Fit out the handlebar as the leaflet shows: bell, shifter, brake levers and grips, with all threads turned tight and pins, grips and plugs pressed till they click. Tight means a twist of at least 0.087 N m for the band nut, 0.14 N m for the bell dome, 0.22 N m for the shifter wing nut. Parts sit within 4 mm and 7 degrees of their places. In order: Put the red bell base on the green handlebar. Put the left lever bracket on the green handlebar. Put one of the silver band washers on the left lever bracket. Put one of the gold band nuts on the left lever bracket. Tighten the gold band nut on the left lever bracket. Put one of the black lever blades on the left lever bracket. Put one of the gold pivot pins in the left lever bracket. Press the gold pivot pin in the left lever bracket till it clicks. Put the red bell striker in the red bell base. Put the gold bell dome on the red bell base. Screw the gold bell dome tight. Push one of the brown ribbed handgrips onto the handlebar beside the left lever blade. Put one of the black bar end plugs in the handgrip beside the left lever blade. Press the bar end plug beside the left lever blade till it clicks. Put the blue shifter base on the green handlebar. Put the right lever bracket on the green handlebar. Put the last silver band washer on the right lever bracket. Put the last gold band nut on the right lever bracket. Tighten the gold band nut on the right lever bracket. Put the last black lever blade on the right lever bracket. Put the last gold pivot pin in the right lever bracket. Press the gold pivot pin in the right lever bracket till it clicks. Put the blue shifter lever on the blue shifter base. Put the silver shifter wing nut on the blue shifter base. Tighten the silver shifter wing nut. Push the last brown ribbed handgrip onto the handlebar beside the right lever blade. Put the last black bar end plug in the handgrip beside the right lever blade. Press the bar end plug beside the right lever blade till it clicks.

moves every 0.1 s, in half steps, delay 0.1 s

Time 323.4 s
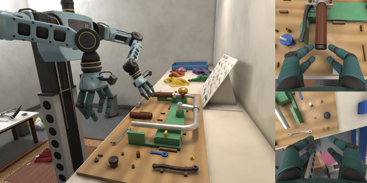C515 R465548377500600500444500417036t519474631i519526631m481526631r481474631e391476368 L516574499552584483469500405035t518525631i519474631m481475631r481525631e497491575

Lm500499501
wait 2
L494502503
L490502504500500503500
L484500506503500506500
L481500509502502509500
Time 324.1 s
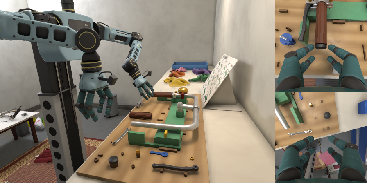C515 R465548377500600500444500417036t519474631i519526631m481526631r481474631e391476368 L515574500552584483469500405035t518525631i519474631m481474631r481526631e497491575

L481500509
L484500509503500506500
hold
hold
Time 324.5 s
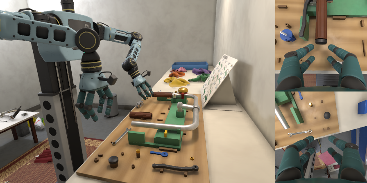C515 R465548377500600500444500417036t519474631i519526631m481526631r481474631e391476368 L513574501548586484468500405035t518525631i519474631m481474631r481526631e497490576

hold
L497502500
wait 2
Lt500495500i500506500m500506500r500495500
hold
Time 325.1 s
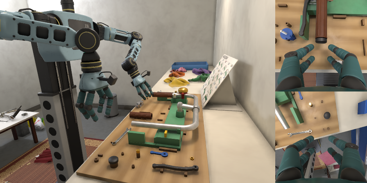C515 R465548377500600500444500417036t519474631i519526631m481526631r481474631e391476368 L512574501548586484468500405035t518525631i519474631m481475631r481526631e497490576

Lt500495500i500506500m500506500r500495500
Lt500495500i500506500m500506500r500495500
Lt500495500i500506500m500506500r500495500
Lt500495500i500506500m500506500r500495500
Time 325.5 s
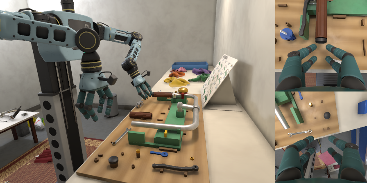C515 R465548377500600500444500417036t519474631i519526631m481526631r481474631e391476368 L512574501548586484468500405020t518518631i519482631m481482631r481519631e497490576

Lt500495500i500506500m500506500r500495500
Lt500495500i500506500m500506500r500495500
Lt500495500i500506500m500506500r500495500
Lt500495500i500506500m500506500r500495500
